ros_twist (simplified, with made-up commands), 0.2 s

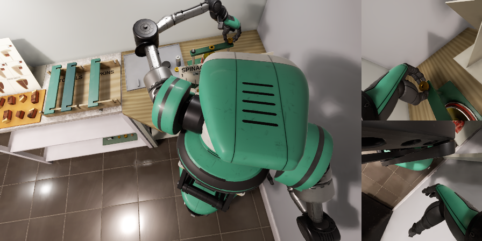R 36 -254 785, -67 -58 -46, 40 23 -89, 96, tips 15 -12 123, 21 106 124, 4 106 125, -13 107 122, -28 104 102. L 572 170 1038, 1 0 -100, -55 84 0, 23, tips 15 -29 124, 23 -67 125, 6 -66 125, -10 -43 56, -22 -42 51. Base. Camera -212 14 1778, 33 24 -91, 43 -90 -8

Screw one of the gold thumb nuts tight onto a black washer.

right_twist: {linear: {x: 0.000, y: 0.000, z: 0.000}, angular: {x: 0.00, y: 0.00, z: 0.00}}
right_gripper: {position: 0.096}
right_thumb: {thumb_x: 0.000, thumb_y: 0.000, thumb_z: 0.000}
right_index: {index_x: 0.000, index_y: 0.000, index_z: 0.000}
right_middle: {middle_x: 0.000, middle_y: 0.000, middle_z: 0.000}
right_ring: {ring_x: 0.000, ring_y: 0.000, ring_z: 0.000}
right_little: {little_x: 0.000, little_y: 0.000, little_z: 0.000}
left_twist: {linear: {x: 0.000, y: 0.001, z: 0.005}, angular: {x: 0.00, y: -0.02, z: -1.78}}
left_gripper: {position: 0.008}
left_thumb: {thumb_x: -0.001, thumb_y: 0.007, thumb_z: 0.002}
left_index: {index_x: 0.000, index_y: 0.000, index_z: 0.000}
left_middle: {middle_x: 0.000, middle_y: 0.000, middle_z: 0.000}
left_ring: {ring_x: 0.000, ring_y: 0.000, ring_z: 0.000}
left_little: {little_x: 0.000, little_y: 0.000, little_z: 0.000}
cmd_vel: {linear: {x: 0.000, y: 0.000}, angular: {z: 0.00}}
